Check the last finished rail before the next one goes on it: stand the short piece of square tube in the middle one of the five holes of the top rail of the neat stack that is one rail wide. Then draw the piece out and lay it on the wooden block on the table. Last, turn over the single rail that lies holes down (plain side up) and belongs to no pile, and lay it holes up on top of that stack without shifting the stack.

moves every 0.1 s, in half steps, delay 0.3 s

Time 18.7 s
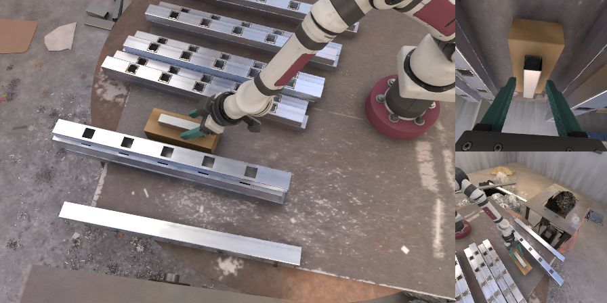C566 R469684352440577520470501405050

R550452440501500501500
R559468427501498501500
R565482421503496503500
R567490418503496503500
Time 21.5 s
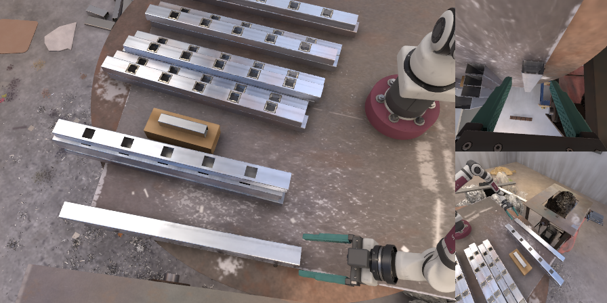C566 R533691276419556517480501402064

R482528505
R490516502
R497506500
hold
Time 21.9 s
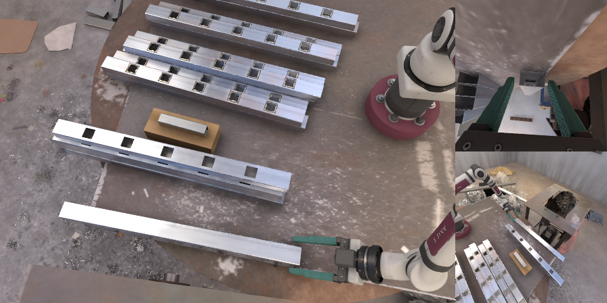C566 R528698277419556518479501402056

hold
R500500500500498500460
R500500500500498500460
R500500500500500500460
R500500500500500500460
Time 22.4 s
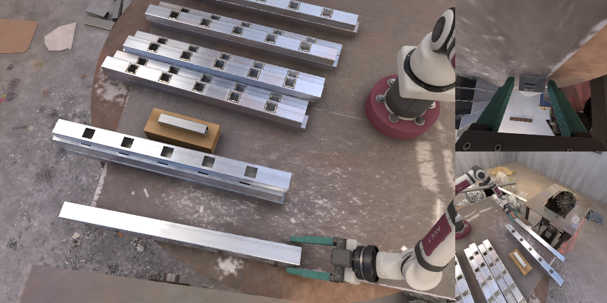C566 R527699277419556517480501402056

R500500500500500500460
hold
hold
hold
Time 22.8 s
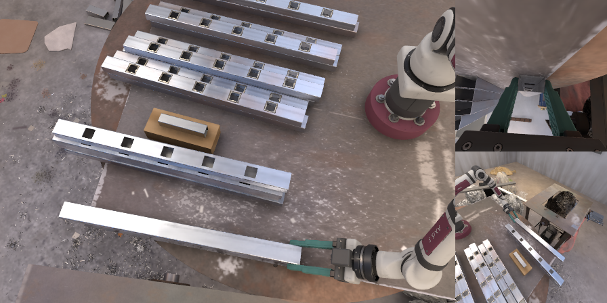C566 R527699277419556517480501402040

R500490503500502506500
R499476504502502513500
R499456507505502524500
R502440510508504532500
R502430510509506538500
R500428508510506539500
R500438506521500533500
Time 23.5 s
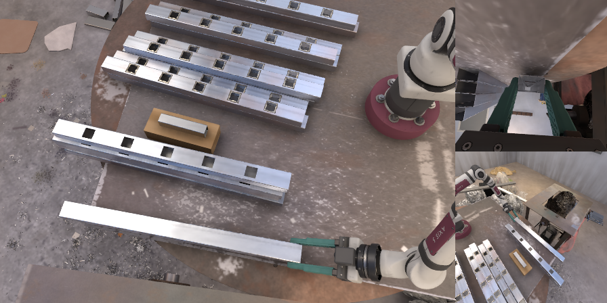C566 R527695278415549518480500402040

R500450503533496523500
R500470500551492506500
R500484500568488494500
R500492503574486487500
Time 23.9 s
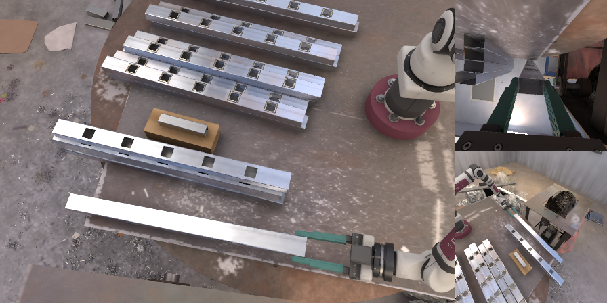C566 R527680280406526522478504403040

R501494501577488484500
R500496500580488484500
R500498500579488483500
R500498500579488483500
